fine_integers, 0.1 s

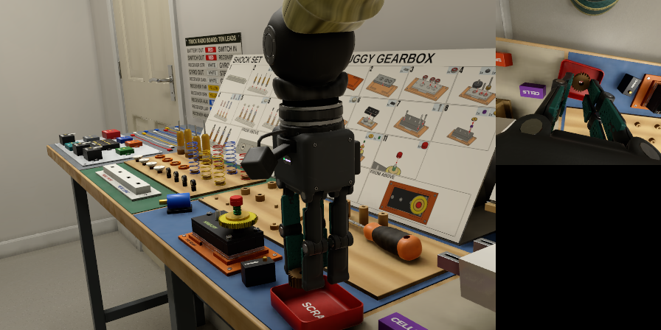R 632 -275 57, 0 0 -100, 46 89 1, 28. Camera 214 -556 291, 73 64 -24, 65 -76 -6
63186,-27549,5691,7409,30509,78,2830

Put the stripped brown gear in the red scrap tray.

63212,-27592,3654,7478,30484,95,2105
